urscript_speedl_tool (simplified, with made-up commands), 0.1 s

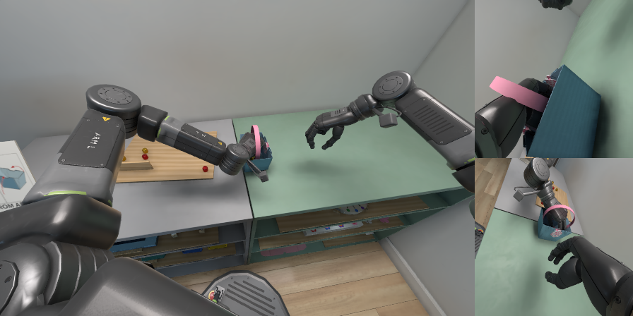R 271 368 403, 0 100 0, -94 0 35, 22, tips 15 28 125, 24 65 125, 6 65 125, -10 40 66, -21 39 60. L 57 460 475, -1 84 54, -63 41 -66, 24, tips 15 -27 124, 24 -66 126, 7 -67 125, -10 -40 66, -22 -39 59. Base. Head 22 44. Camera 509, -1 73 69, 100 2 0

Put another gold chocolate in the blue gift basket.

right: speedl(in_tool([0.000, 0.000, 0.000, 0.00, 0.00, 0.00]), a=5)
right: rq_move(197)
right: set_thumb([0.000, 0.000, 0.000])
right: set_index([0.000, 0.000, 0.000])
right: set_middle([0.000, 0.000, 0.000])
right: set_ring([0.000, 0.000, 0.000])
right: set_little([0.000, 0.000, 0.000])
left: speedl(in_tool([-0.022, -0.036, -0.027, 0.44, 0.08, -0.63]), a=5)
left: rq_move(193)
left: set_thumb([0.000, 0.000, 0.000])
left: set_index([0.000, 0.000, 0.000])
left: set_middle([0.000, 0.000, 0.000])
left: set_ring([0.000, 0.000, 0.000])
left: set_little([0.000, 0.000, 0.000])
set_base([0.000, 0.000, 0.00])
set_head([0.00, 0.00])
